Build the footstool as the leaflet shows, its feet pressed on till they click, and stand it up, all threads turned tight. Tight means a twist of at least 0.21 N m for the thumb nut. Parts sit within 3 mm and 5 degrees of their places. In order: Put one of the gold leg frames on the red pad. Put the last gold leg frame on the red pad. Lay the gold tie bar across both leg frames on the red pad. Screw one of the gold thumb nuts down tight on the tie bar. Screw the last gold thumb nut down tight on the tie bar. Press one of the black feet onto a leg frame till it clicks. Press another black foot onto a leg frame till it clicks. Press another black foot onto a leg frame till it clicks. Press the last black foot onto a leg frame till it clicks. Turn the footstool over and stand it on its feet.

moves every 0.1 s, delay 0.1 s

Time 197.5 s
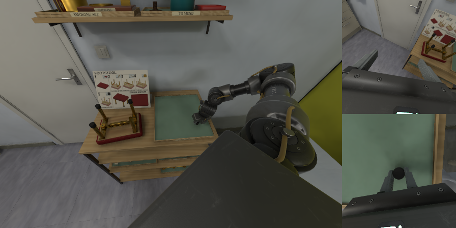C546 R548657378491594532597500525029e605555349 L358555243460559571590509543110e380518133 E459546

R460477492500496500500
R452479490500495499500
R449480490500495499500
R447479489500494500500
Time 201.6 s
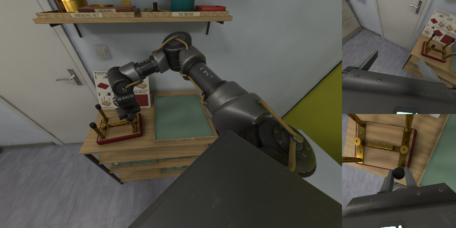C546 R444624356480594527580500560029e509534358 L358556243460559571590509543110e380519133 E459546

hold
hold
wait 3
R501502500
R501504500
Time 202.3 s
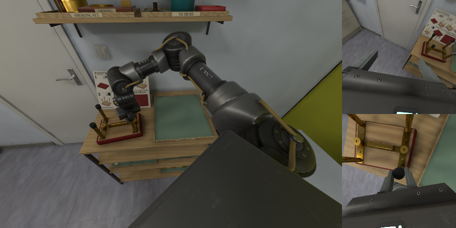C546 R444624356480594527580500560029e509534357 L358556243460559571590509543110e380519133 E459546

R501507500
R501509500
R501512500499500499500
R501514500
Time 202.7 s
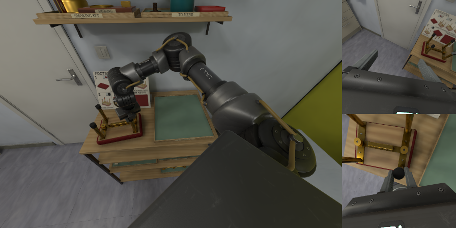C546 R443624357480594528580500560029e509535358 L358556243460558571590509543110e380519133 E459546

R501516500
R499501502500500500500
R500501501499500499500
hold
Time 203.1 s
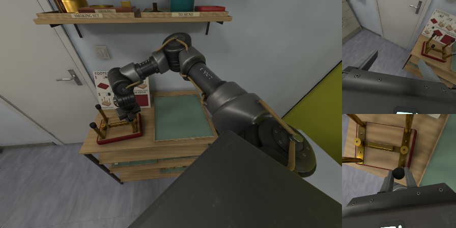C546 R443624356480594527580500560029e509535358 L358556243460559571590509543110e380519133 E459546

hold
hold
hold
hold
R501500500500500499500
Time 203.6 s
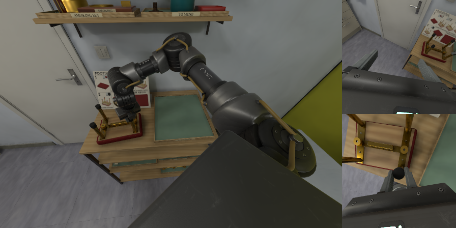C546 R444624356480594527580500560029e509535358 L358556243460559571590509543110e380519133 E459546

R501499500
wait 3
R501499500500500499518
hold
hold
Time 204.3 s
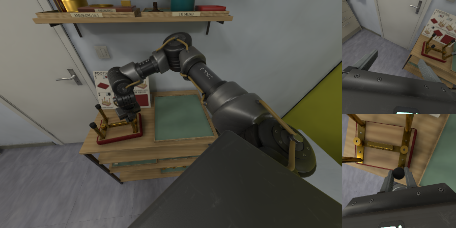C546 R444624356480594527580500560029e509534358 L358556243460559571590509543110e380519133 E459546

hold
R500500500500500500500
hold
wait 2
R500497499
